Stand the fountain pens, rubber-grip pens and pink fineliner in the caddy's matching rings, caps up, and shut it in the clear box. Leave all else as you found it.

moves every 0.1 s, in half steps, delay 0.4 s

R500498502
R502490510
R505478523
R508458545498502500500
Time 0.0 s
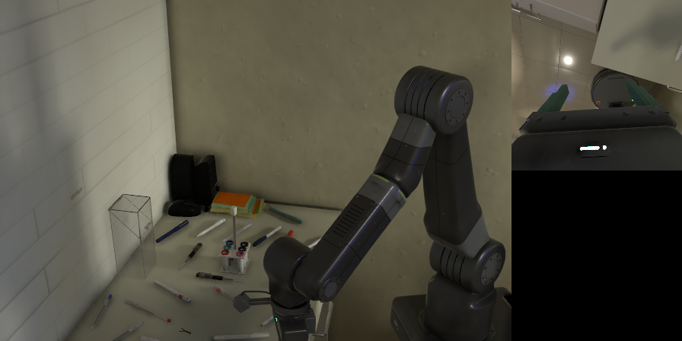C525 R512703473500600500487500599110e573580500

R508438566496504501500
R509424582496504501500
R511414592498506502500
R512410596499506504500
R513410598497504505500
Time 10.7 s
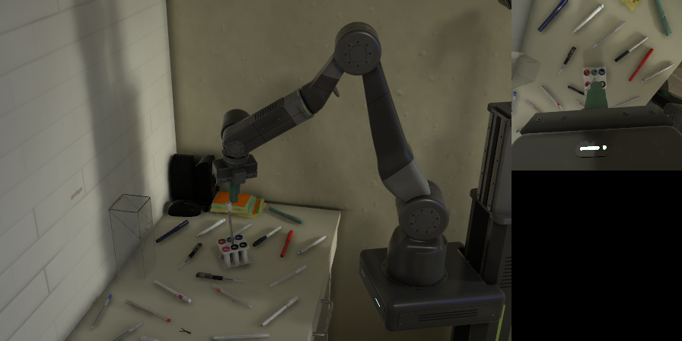C525 R481695622494598518594500533000e553580587

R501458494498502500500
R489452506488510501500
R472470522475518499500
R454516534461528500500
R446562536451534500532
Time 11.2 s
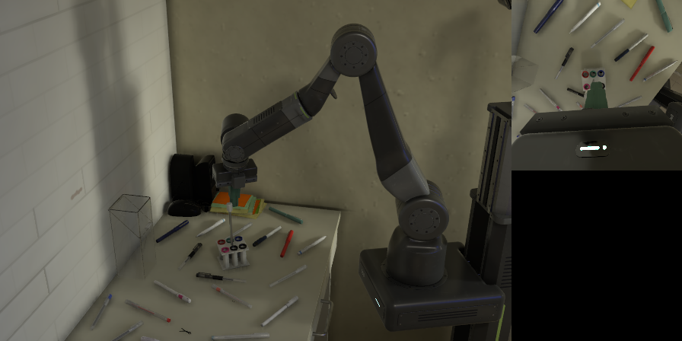C525 R481695622495598518595500531000e553580587

R445586530445536499500
R447590519445536501500
R448590513446534503500
R449588511446534503500
R453582512447532503500
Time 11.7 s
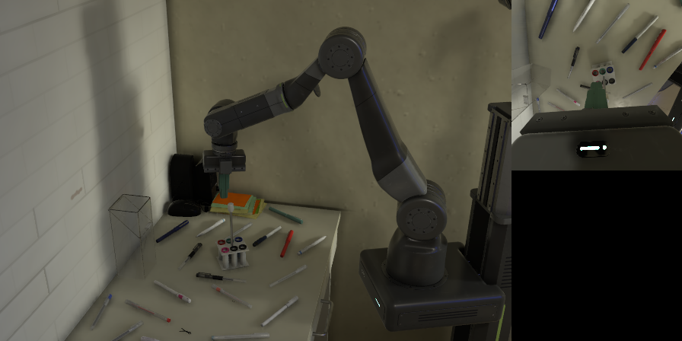C525 R473695628496600493599505511000e544586596

R457574509454530504500
R469554507464522504500
R480534504476516503500
R490516502488508502500
hold
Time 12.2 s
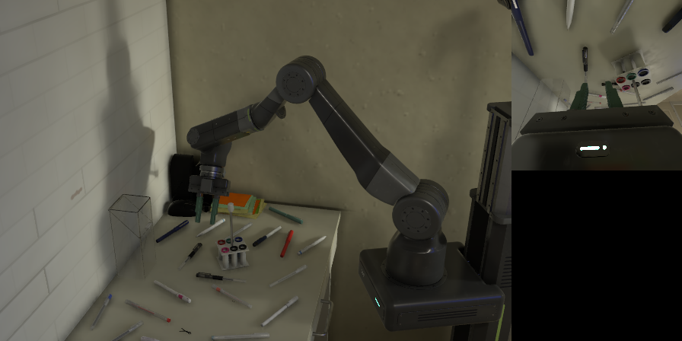C525 R458719632485584448597503477032e524609619

hold
hold
hold
R494514481500502500500
R488532464
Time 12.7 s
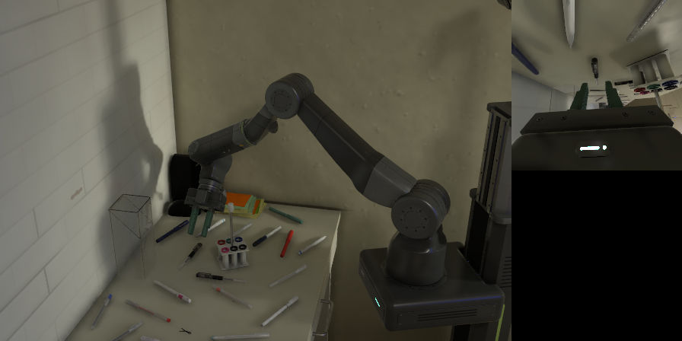C525 R453728634476572435594500465032e519620627

R487540458
R488536464
R492530471
R493522479
R498510488
hold
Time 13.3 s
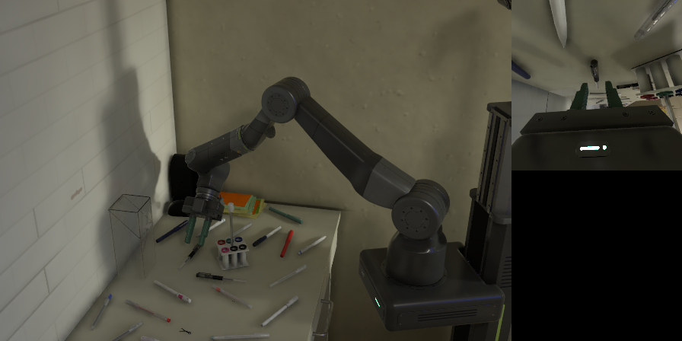C525 R451733628476572435594500465032e517623625

hold
R502498498500500500468
hold
hold
hold
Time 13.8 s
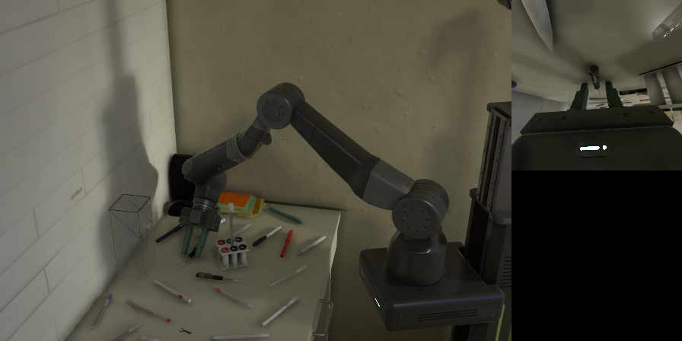C525 R449738624476572435593500464032e514625624

hold
hold
hold
hold
R502476500
R503450497504500499500
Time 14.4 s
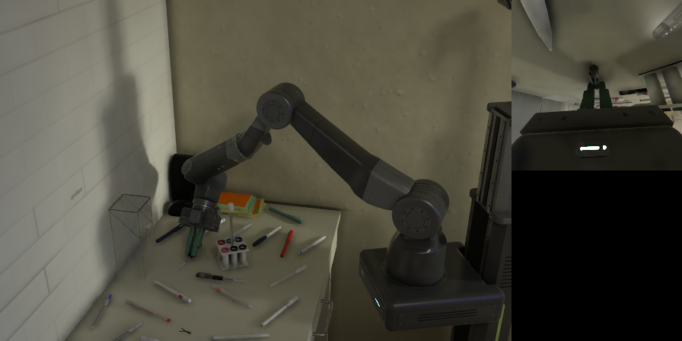C525 R449738623476572435593500464009e514625624

R510428490519494492500
R517418482535486482500
R524420477548482475500
R529430473556480474500
R537440472561480477500
R541444471563482480500
R547448470565482486500
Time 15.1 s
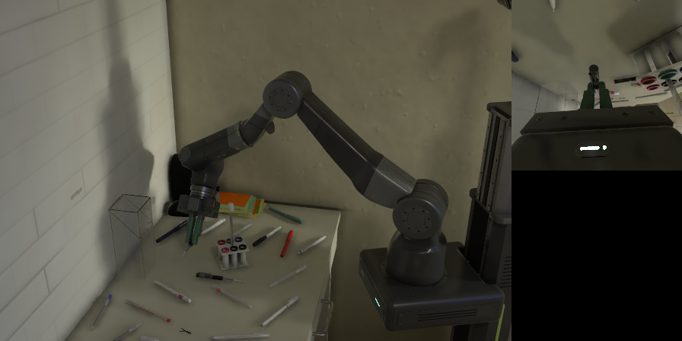C525 R451725622483581444595498469009e518614616

R551450469565480490500
R555452470566480494500
R555454472565480498500
R557458478564480501500
R556464486564480503500
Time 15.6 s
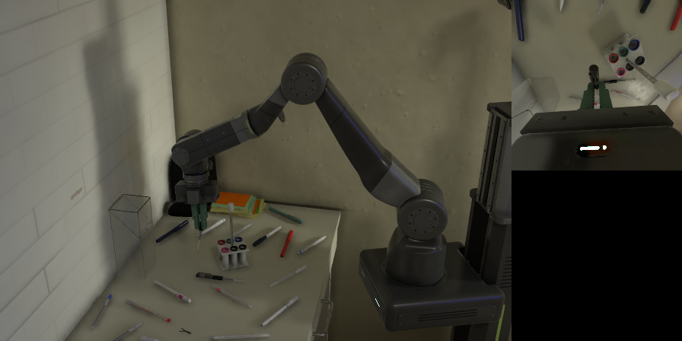C525 R460709615506600493598492482009e527597592

R555482509560480504500
R549502526554484503500
R530522526533490501500
R511530512515496501500
R503520505
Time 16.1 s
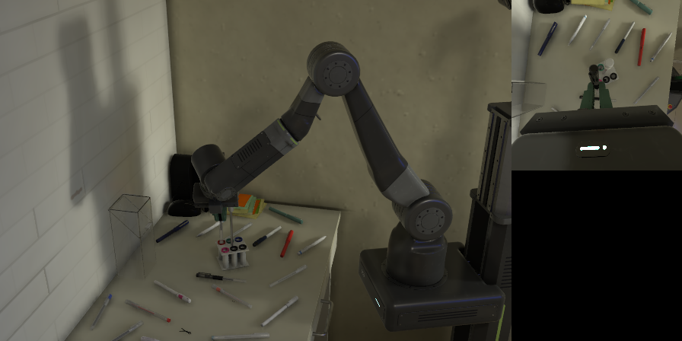C525 R475698608504586551600497497009e540587574

hold
hold
hold
R500500500
hold
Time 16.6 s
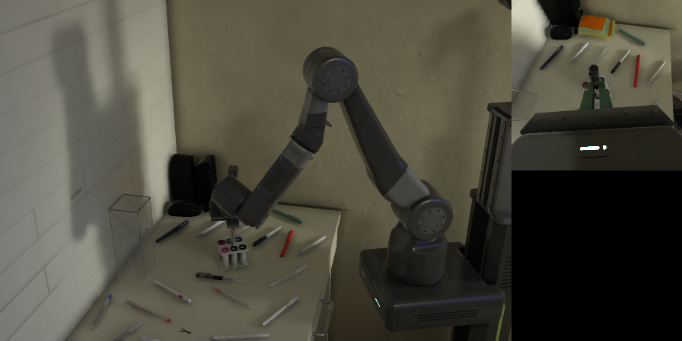C525 R481703612498569572600498505009e537590570

R502502500
R502508502
R500516502
R500518500
R502516500
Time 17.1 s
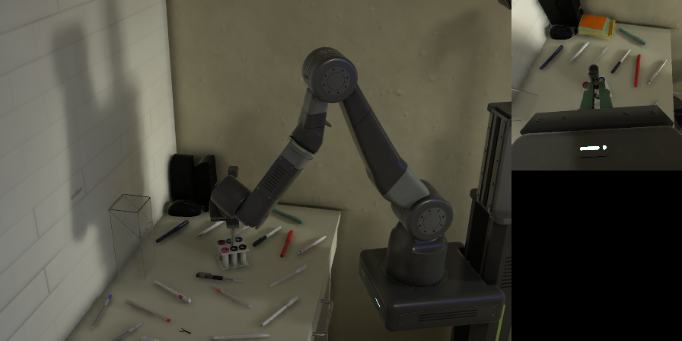C525 R481703612498570572600498505009e537590570

R502512500
R502512502
R502512500
R502516500
R502526500
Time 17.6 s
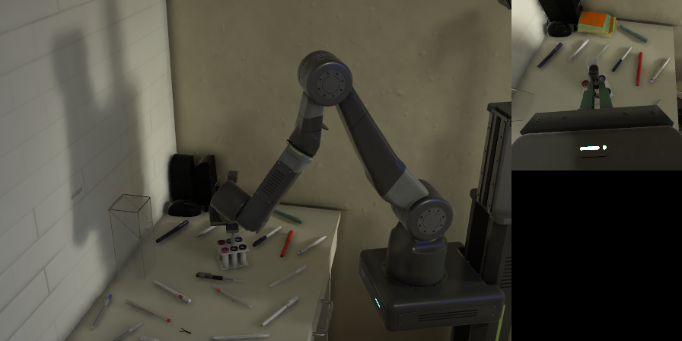C525 R481706612498569572600498505009e534592570

R502536502
R502544502
R502544500
R502534500
R502520500
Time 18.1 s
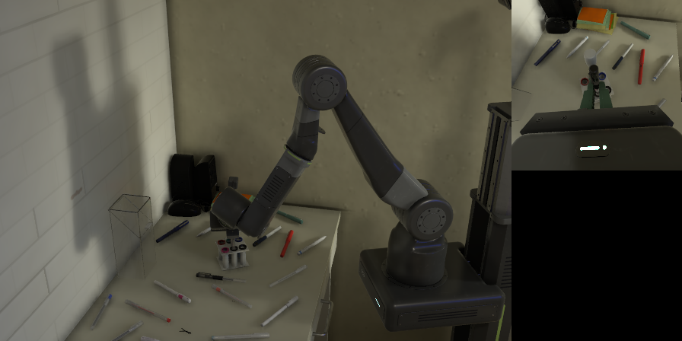C525 R481711612498569572600498505009e531594570

hold
hold
hold
R502498500500500500511
hold
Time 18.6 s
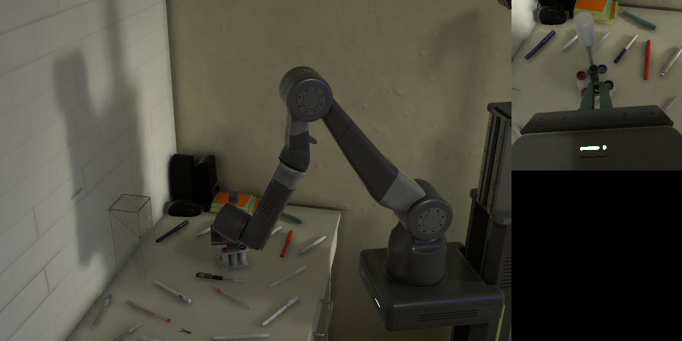C525 R481721612498569572600498505009e524600569

hold
hold
hold
hold
hold
hold
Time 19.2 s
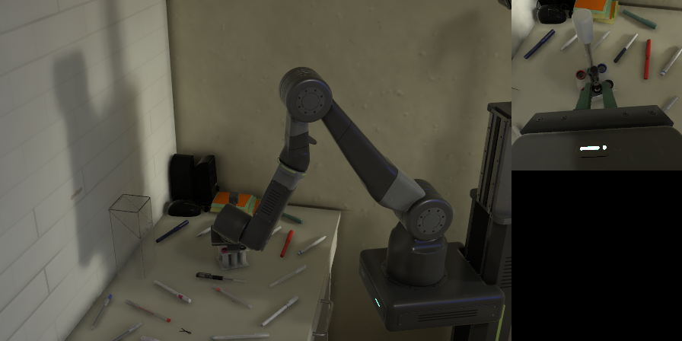C525 R481721612498569572600498505020e524600569

hold
hold
hold
hold
hold
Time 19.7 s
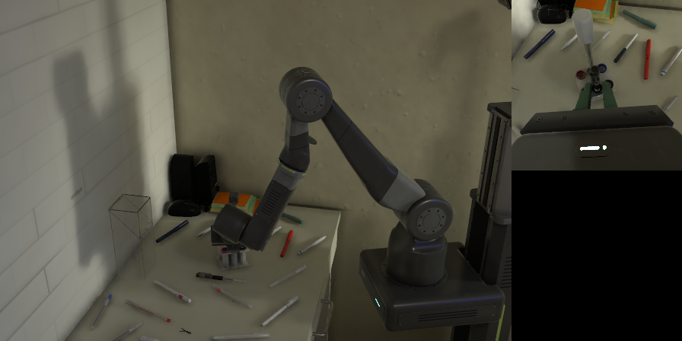C525 R481721612498569572600498505020e524600569

hold
hold
hold
hold
hold
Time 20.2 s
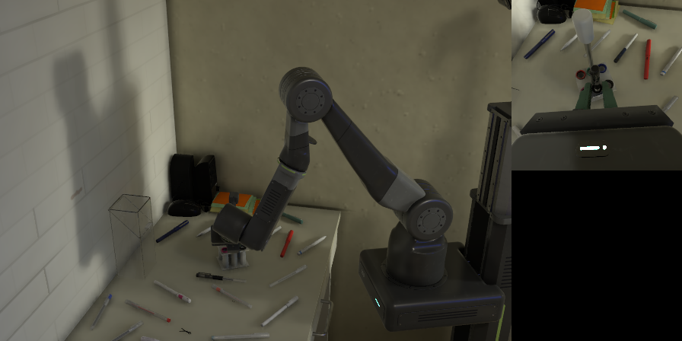C525 R481721612498569572600498505020e524600569

hold
hold
hold
R501484485
R501470467498500498500
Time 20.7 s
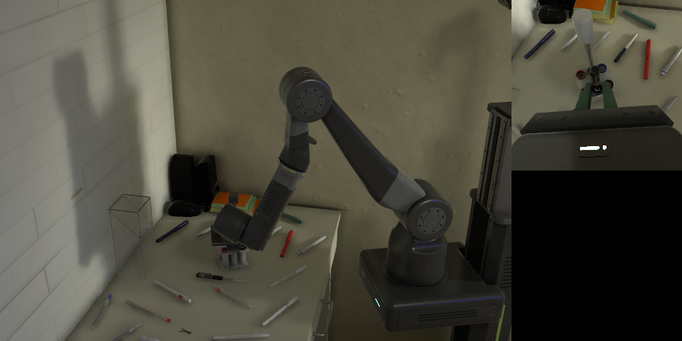C525 R481721612498569572600498505020e524600569

R496464454489494488500
R490470451480486476500
R482486463472478465500
R479502476465470458512
R475512487460466457500
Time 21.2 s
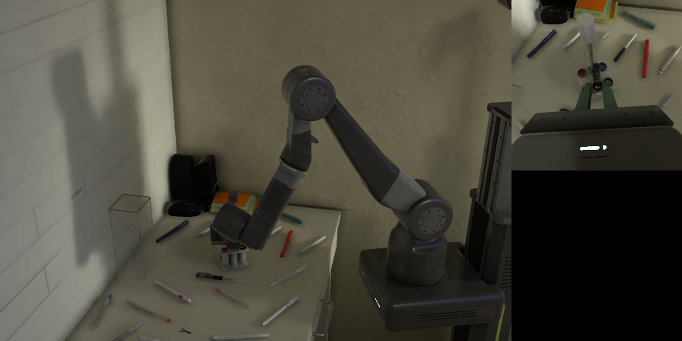C525 R481718609498570571600498505020e527598567

R476516491461466459500
R478516490459464462500
R478516490458462464500
R478516492456462468500
R480516494455462469500
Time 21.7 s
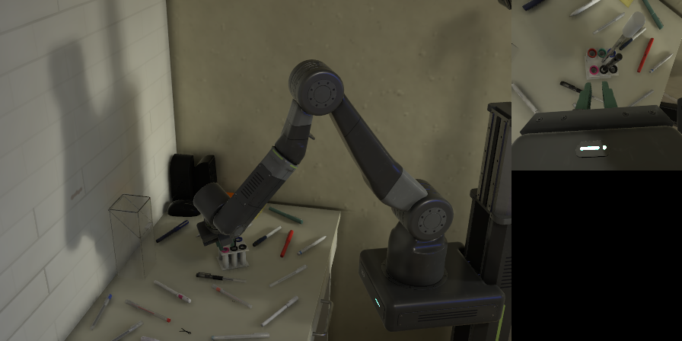C525 R476716600509585551591472530020e529596568

R483516496455462471500
R485516495453462473500
R487516495452462475500
R487516499452462477500
R492514502457466481500
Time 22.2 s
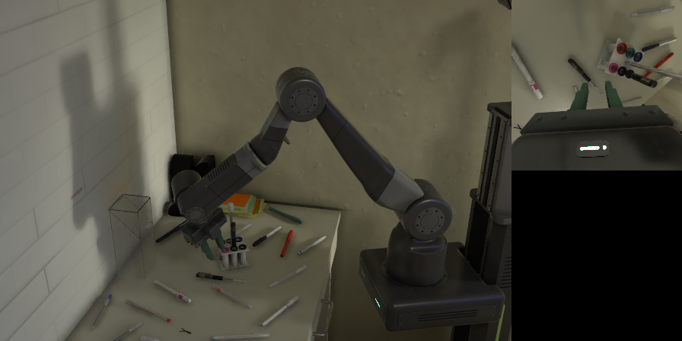C525 R469720598526594521564467569032e521603575

R497512503464472485500
R498506502478484492500
hold
hold
R504498499502500500500
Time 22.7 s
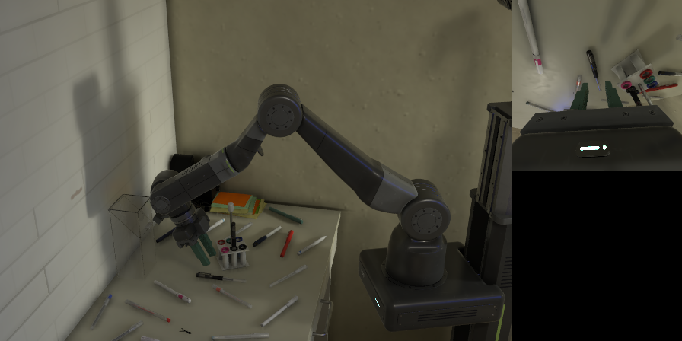C525 R465725598544589494530492595032e511615583

hold
R503502497
R510520498500498500500
R520540496
R525548495
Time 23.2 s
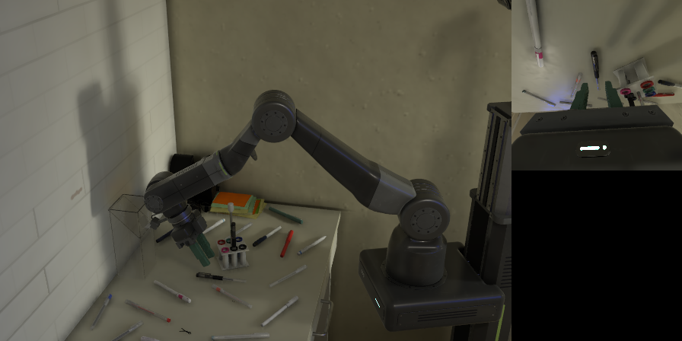C525 R465726598548587488523500597032e508618585

R525544495
R522536495
R518526496
R510512498
hold
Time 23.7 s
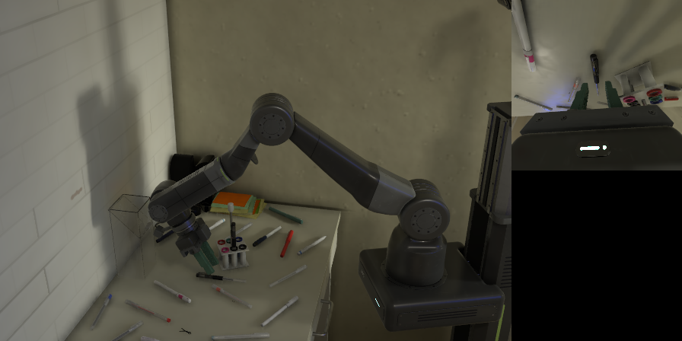C525 R468733597548587489522500597032e507620585

hold
R502500500500500500469
hold
hold
hold
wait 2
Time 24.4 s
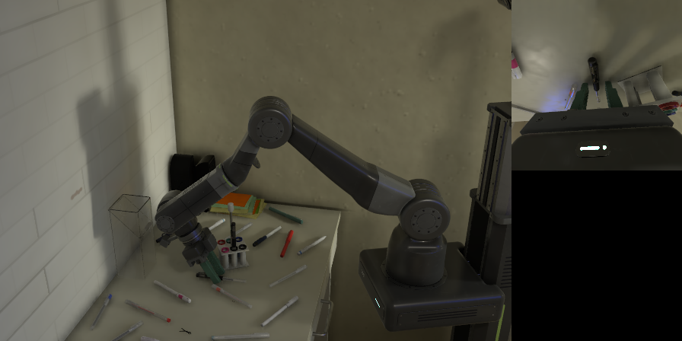C525 R472739597548587489522500597032e506622585

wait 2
R502478500
R502452500498498502500
R502424500490488512500
R502412502483476524500
R505408505476466534500
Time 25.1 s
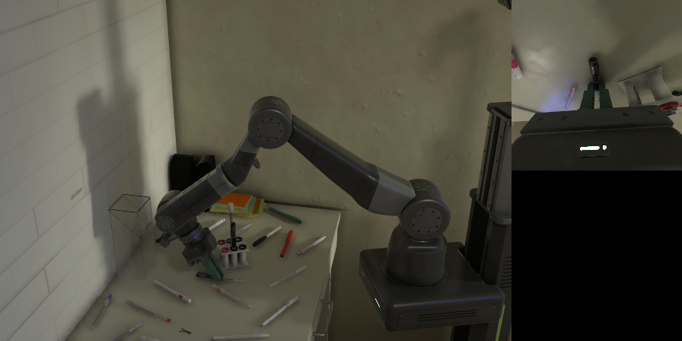C525 R472739596549587489522500597009e506622585

R510416508474462540500
R514424509473464547500
R519432510474468549500
R525438511472472551500
R531446512472476553500
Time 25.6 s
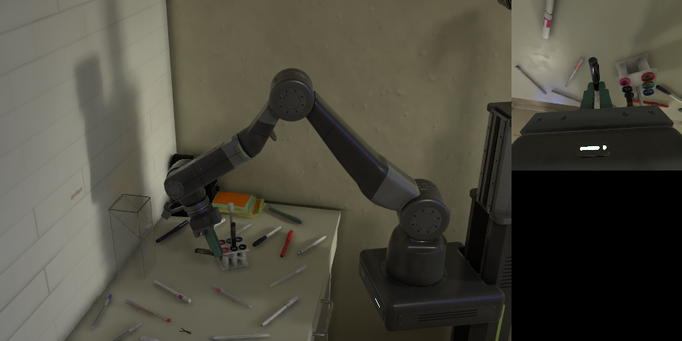C525 R472718597533593484502516599009e518605586

R538454514473482557500
R541462518474486559500
R538468525478490560500
R535474531482494561500
R532480534487498562500
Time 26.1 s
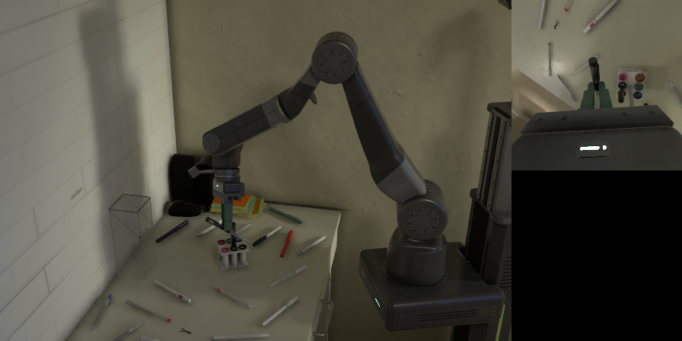C525 R478702600494594465465531588009e543586591

R524488538491502563500
R508504537496506560500
R493518536501508553500
R490528522503506534500
R496532509
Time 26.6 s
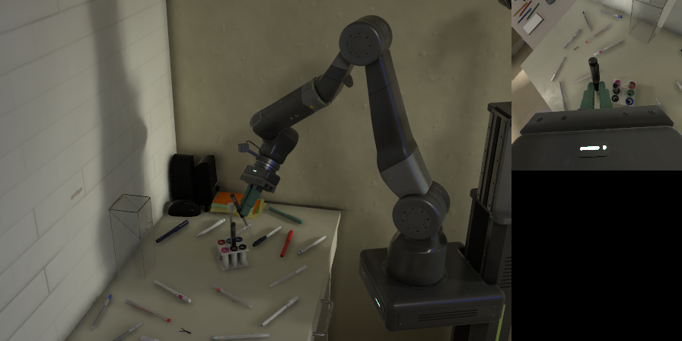C525 R487695608450570450445519581009e561579601

R500522500
R502508498500500500500
hold
hold
R502506498
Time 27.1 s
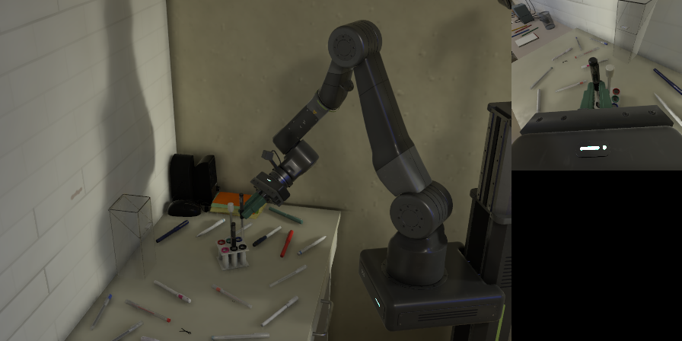C525 R487701615428551453446501584009e557584615

R500512498
R500516498
R502516498
R502514498
R502512498
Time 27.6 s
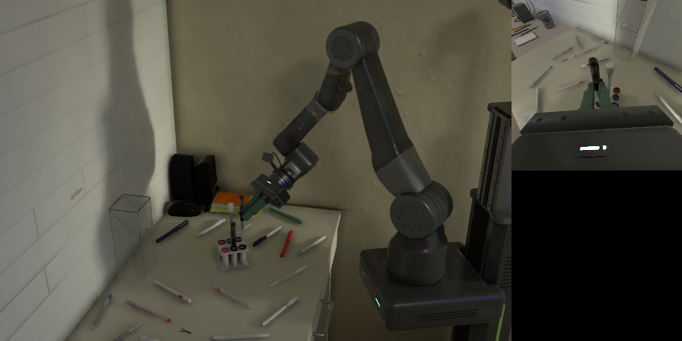C525 R487703614428551453446501584009e556585616

R502510498
R502512498
R502522500
R502532500
R502542498
